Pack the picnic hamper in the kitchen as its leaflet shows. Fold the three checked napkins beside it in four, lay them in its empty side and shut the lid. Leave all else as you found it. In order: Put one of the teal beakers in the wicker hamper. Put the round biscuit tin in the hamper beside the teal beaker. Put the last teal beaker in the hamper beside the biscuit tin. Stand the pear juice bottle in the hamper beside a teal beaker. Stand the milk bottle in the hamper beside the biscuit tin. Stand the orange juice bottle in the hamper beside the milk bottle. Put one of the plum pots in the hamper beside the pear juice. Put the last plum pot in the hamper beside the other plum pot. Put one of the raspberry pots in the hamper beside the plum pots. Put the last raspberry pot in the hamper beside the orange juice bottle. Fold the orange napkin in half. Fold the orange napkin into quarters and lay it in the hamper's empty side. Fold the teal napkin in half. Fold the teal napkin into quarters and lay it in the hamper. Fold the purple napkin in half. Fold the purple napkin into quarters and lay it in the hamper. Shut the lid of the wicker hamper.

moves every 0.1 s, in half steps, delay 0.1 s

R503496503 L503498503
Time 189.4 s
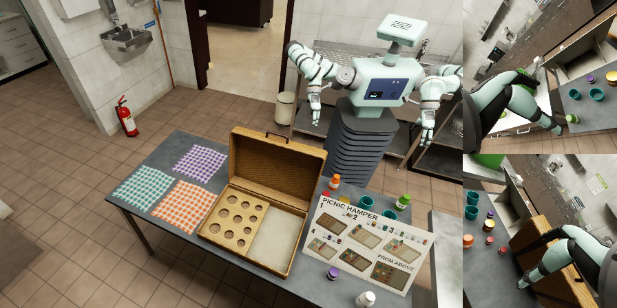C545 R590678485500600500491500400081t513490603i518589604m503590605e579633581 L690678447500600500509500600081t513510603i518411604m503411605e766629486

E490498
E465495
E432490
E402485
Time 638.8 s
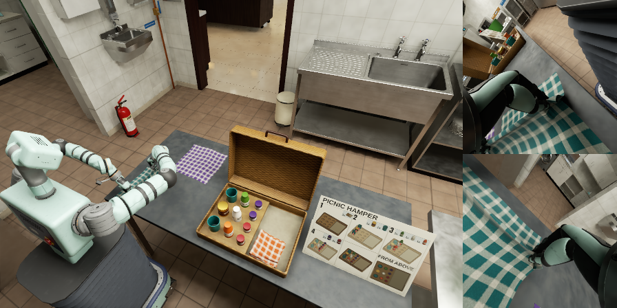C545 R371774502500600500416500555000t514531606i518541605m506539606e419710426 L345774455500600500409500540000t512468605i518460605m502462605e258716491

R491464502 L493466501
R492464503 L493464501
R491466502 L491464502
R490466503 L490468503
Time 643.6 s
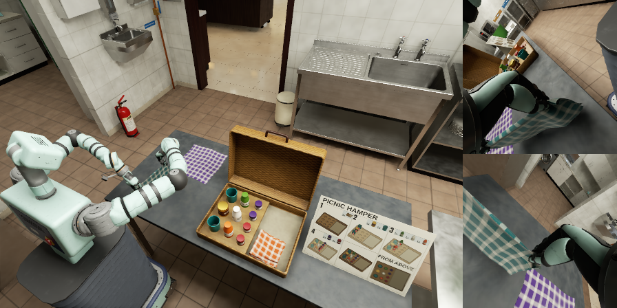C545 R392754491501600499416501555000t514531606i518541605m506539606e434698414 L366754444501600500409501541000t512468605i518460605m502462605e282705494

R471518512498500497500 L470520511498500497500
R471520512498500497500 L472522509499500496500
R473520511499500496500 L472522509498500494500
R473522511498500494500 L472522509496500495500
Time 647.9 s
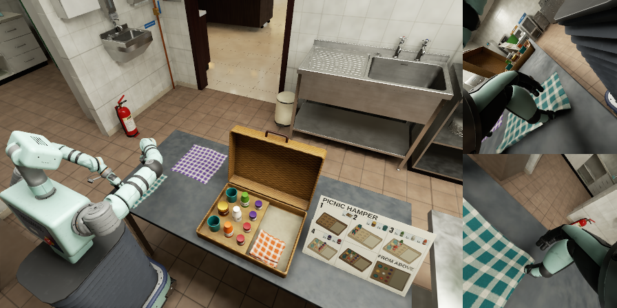C545 R361773507517598489418520554043t513512604i517568605m504567605e402707437 L334774461518598493410519540043t513488604i518433605m503433605e239712487

R516476478502518503500 L502472506498488501500
R516486472504522505500 L502480509497482502500
R518490468504526505500 L503488513495476504500
R520494467502528506500 L505494516495474504500
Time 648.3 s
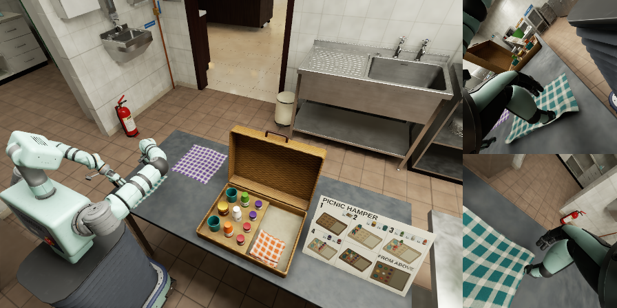C545 R364769502513599490427516566044t513511604i517568605m504568605e411700433 L334769463517598493406519529043t513488604i518432605m503433605e237709486

R518494468502528506500 L505494516498474504500
R519494470502528503500 L502492516498474504500
R521494468502526503500 L502492516497474502500
R520494467504526505500e521466481 L504494518497472502500
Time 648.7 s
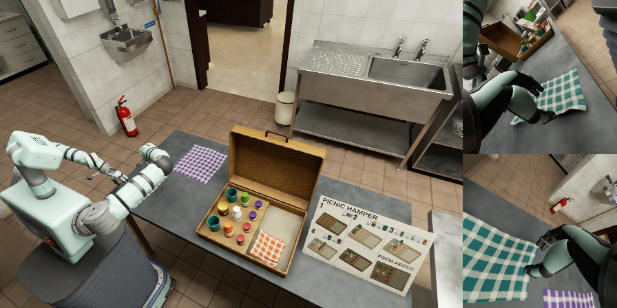C545 R368768496508599490442512581044t513511604i517568605m504568605e419693429 L335768467516599493402516509043t513488604i518432605m503433605e236710485

R518492468504528505500 L505494516497472505500
R517492466502528506500 L504492515497474505500
R517494466502528506500 L504494515497474502500
R518496468504528505500 L504494518497474502500
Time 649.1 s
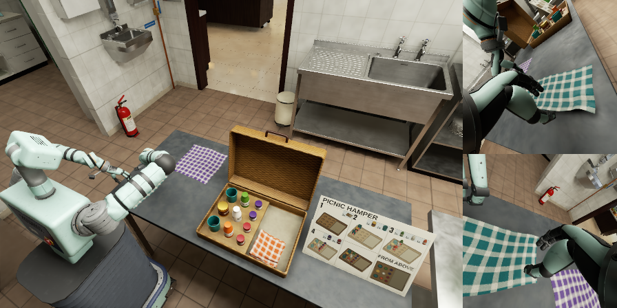C545 R372767489501600492460508591044t513511604i517568605m504568605e424686424 L336767472514599493402513488043t513488604i518432605m503433605e235713485

R518496468504528505500 L504494518498474504500
R517496466502526503500 L510498515498474504500
R512496467502526503500 L517504515497474505500
R502504468502528506500 L524510514495474504500
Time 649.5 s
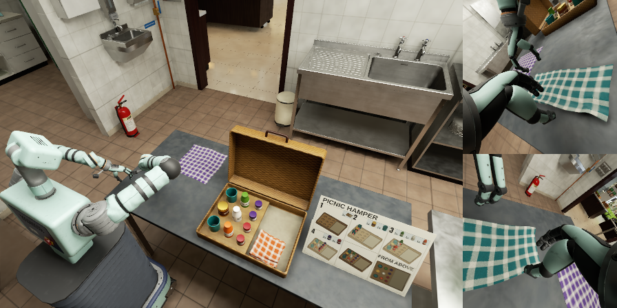C545 R375767482497600495480504598044t513511604i517568605m504568605e430686418 L337767476513599493406509468043t513488604i518432605m503433605e237716485

R495512468503528508500 L530516512495474504500
R490516467505528506500 L531520514495474504500
R484518467504528505500 L530518512497474502500
R483518468502526506500 L527516509497476502500
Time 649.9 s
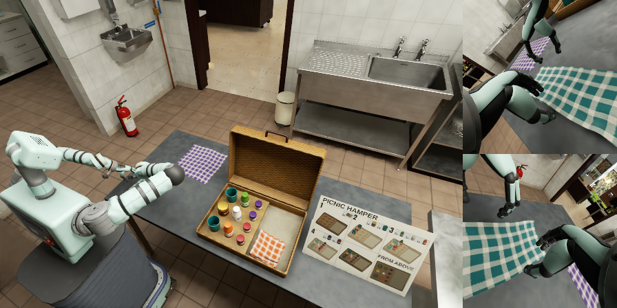C545 R374770476491600499501501600044t513511604i517568605m504568605e433692415 L344771479511599491414505449043t513488604i518432605m503433605e245722486

R483516468503526508500 L523514507497482502500
R485514471505522506500 L518508506498488501500
R487512477504518505500e494522505 L511504504500492503500
R491508482502514503500
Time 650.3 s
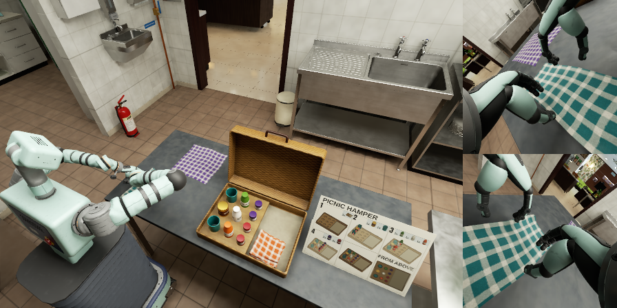C545 R371774470487599504519498598044t513511604i517568605m504568605e434700415 L349774481511599490421502439043t513488604i518432605m503433605e252727486

R493504488501510502500 L499498498500498500500
hold
hold
hold
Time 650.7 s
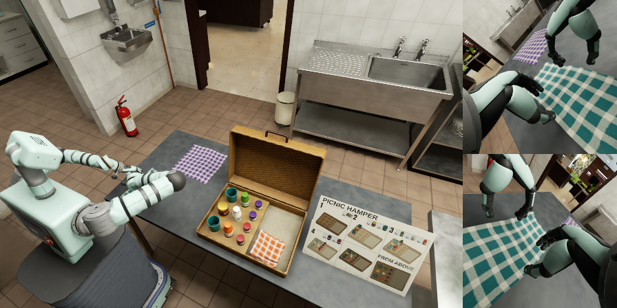C545 R369775468486599506525498597044t513511604i517568605m504568605e433702415 L349775481510599490422501437043t513488604i518432605m503433605e253728486

R499502498 L502502499
R499506498 L502506499
R497508500 L503508498
R496512501 L503512498
R496514501 L502514499
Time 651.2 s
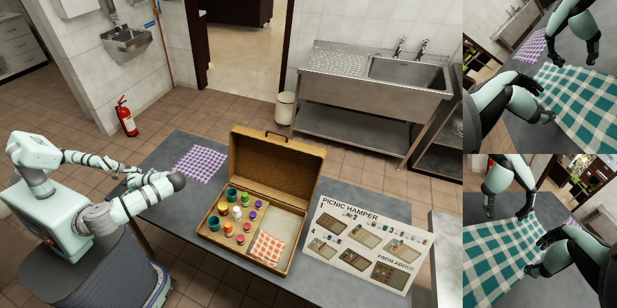C545 R369776468486599506525498597044t513511604i517568605m504568605e432704416 L349776482510599489422501437043t513488604i518432605m503433605e253729486

R496514501 L502512499
R496512501 L502512499
R496512501 L503514498
R497514500 L503514498
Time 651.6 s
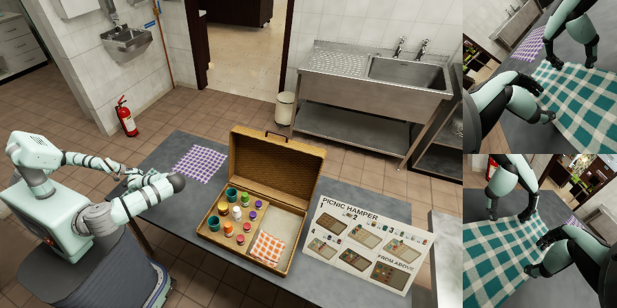C545 R368780469486599506525498597044t513511604i517568605m504568605e431707416 L350780482510599489422501437043t513488604i518432605m503433605e254731485

R499514498499500498500 L502512499
R499510498 L499510498
R499508498500500500500 L499510498
R499506498 L500506497
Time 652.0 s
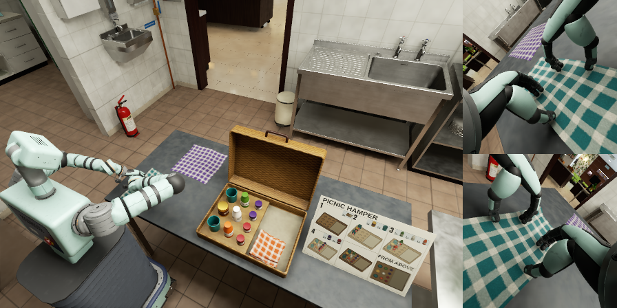C545 R368784469487599505525499597044t513511604i517568605m504568605e430709417 L350783482510599489422501437043t513488604i518432605m503433605e254733484

R499504498 L500502497
hold
hold
hold
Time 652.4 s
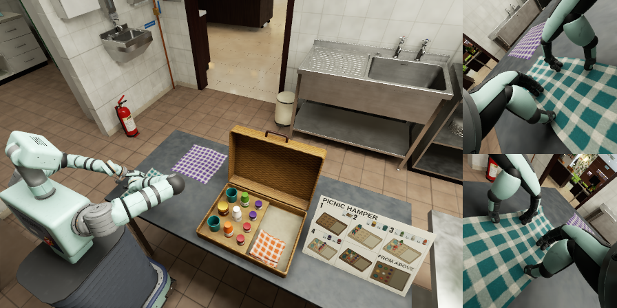C545 R368784469486599505525498597044t513511604i517568605m504568605e430710417 L350785482510599490422502437043t513488604i518432605m503433605e254734484

R500502497t500506500i500495500m500496501 L499500498t500494500i500505500m500505500
R500504497 L499502498
Ri500495500m500496500
Rt500505500i500495500m500495500 Lt500496500i500504500m500504500
Ri500495500 Lt500496500i500504500m500504500
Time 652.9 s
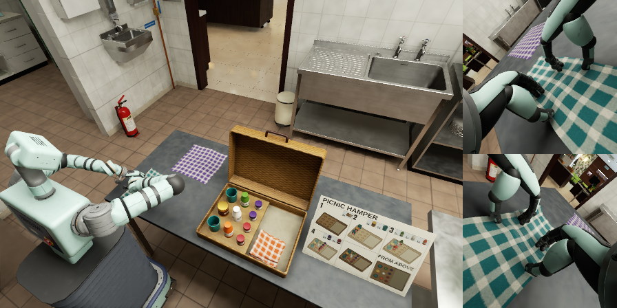C545 R368784469487599505525498597037t513515604i517563605m504565605e430710417 L350785482510599490422502437035t513484604i518437605m503436605e254734483

Rt500504500i500495500m500496500 Li500504500
Rt500504500i500495500m499496501 L500502500500500500500t500496500i500504500m500504501
Rt500504500i500495500m499496501 Li500504500
Rt500504500i500494500m499496501 Lt500496500i500504500m500504500
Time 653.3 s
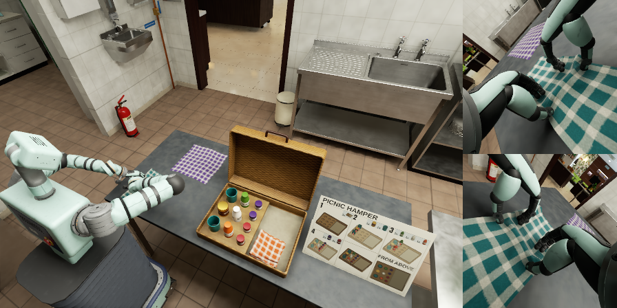C545 R368784469486599505525498597029t513518604i517557605m504561605e430710417 L350785482511599490422502438028t513481604i518441605m504439605e254734483

Rt500504500i500494500m500495500 Lt500496500i500504500m500504500
Rt500505500i500494500m500498500 Lt500496500i500504500m500504500
Rt500505500i500494500m500501500 Lt500496500i500504500m500504500
Rt500505500i500494500 Lt499496500i500504500m499504500
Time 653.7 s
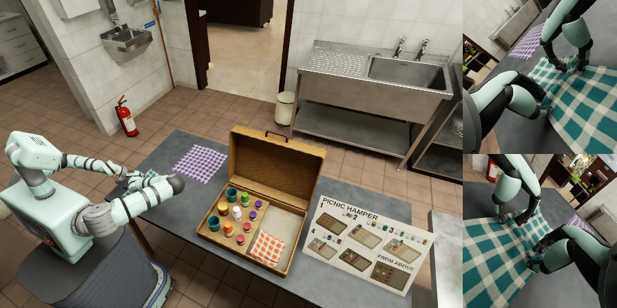C545 R368784469486599506525498597020t513521605i517551606m504558605e430710417 L350785482511599490422502438020t513477604i518446605m504442605e254734483

Rt499505500i500494500 Lt499496500i500504500m499504500
Rt499505500i500493499 Lt499496500i500505500m499504500
Rt499505500i500493499 Lt500496500i500505500m500504501
Rt500505500i500494498 Lt500495500i500505500m500504501
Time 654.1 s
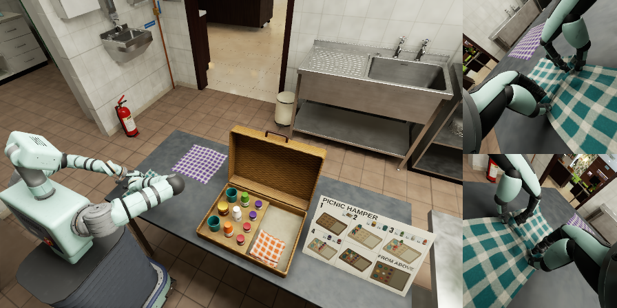C545 R368784469486599505525498597012t513527605i518544606m504559605e430710417 L350785481511599490422502438013t513473605i518450605m503446605e254734483

Rt500505500 Lt500495500i500506500m500504501
Rt500503500i500498500 Lt500495499i500506499m500505500
Rt500509497i499494498m500498500 Lt500494499i500507498m500505500
Rt501517494i498488495m500495499 Lt500493500i500507498m500505500
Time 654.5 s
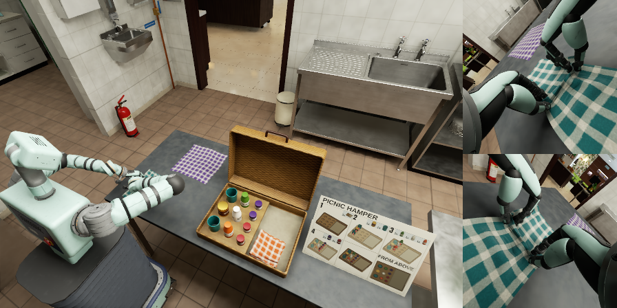C545 R368784469486599505525498597009t513529605i518541605m504559605e430710417 L350785482511599490422502438006t513470605i518454606m504450605e254734483

Rt502522490i498484492m500493498 Lm500505500
Rt502521491 Lt500499499m500499500
Rt503521491m500496499 Lt500488496i498508497m500504499
Rt504518492 Lt501480492i497513494m500506497
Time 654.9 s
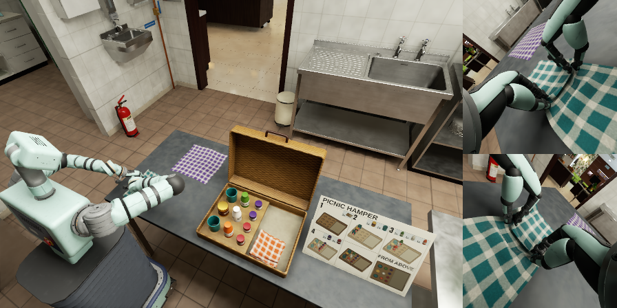C545 R368785469486599505525499597001t511533603i519541605m504553603e430710417 L350784482511599490422502438001t513469606i519456606m504454605e254734484

Lt502474490i497516493m500509497
Lt503474489i498517492
Rt505517493i498484492
Lt503475489
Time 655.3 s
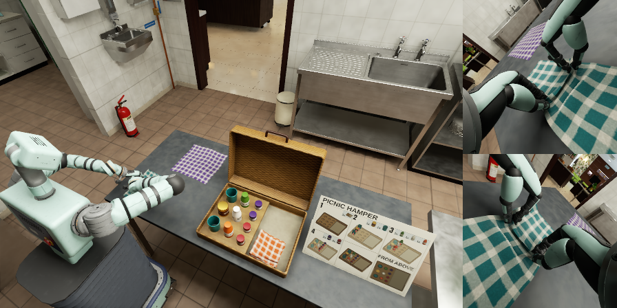C545 R368785469486599505525498597000t510534603i518541605m504552603e430711417 L350785481511599490422502438000t513468606i518457606m503456605e254734483

hold
L499502498
R502496499 L497496500
R502488499 L497490500
R502478499 L499480498e500484510
R500472497e502476503 L499472498
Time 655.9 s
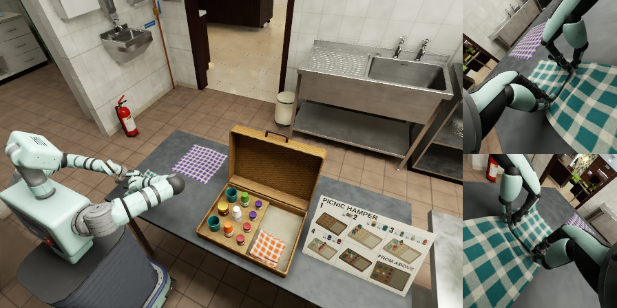C545 R368784469486599505525499597000t509536603i518541605m504552603e430710417 L350784482510599490422502437000t513468606i519457606m503456605e254733484

R499468498 L499468498
R500468497 L499468498498500501500
R500470497 L499470498
R499470498 L499470498500500500500
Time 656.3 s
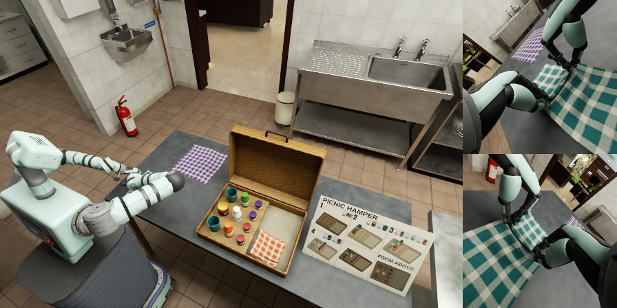C545 R368778469486599505525498597000t508537602i518541605m504552603e431705417 L350778482510599489422501437000t513468606i519457606m503456605e254729486

R500470500 L499470498
R500470497 L499470498
R500474497 L499474498
R500476497 L499478498
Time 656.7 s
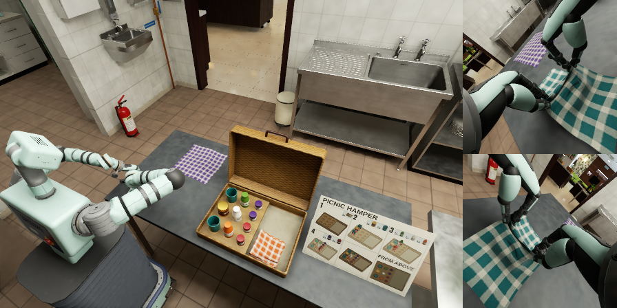C545 R368772469486599505525499597000t508537602i518541605m504552603e432701417 L350772482510599489422501437000t513468606i519457606m503456605e254726487

R500482497 L499482498
R499488498 L500488500
hold
L499496498
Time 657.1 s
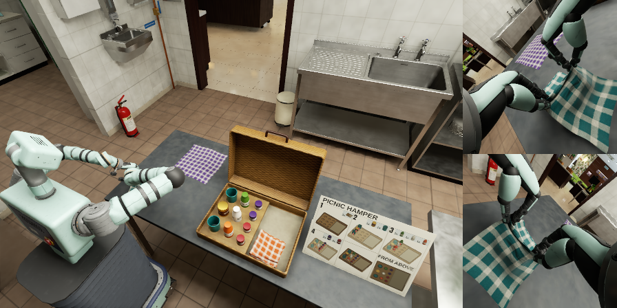C545 R368768469486599505525498597000t508537602i518541605m504552603e432698417 L350768482510599489422501437000t513468606i519457606m503456605e254723488

hold
hold
R500488497 L499488498
R502476499e502478499 L499476498500498500500
R502466499501500502500e503470498 L499466496
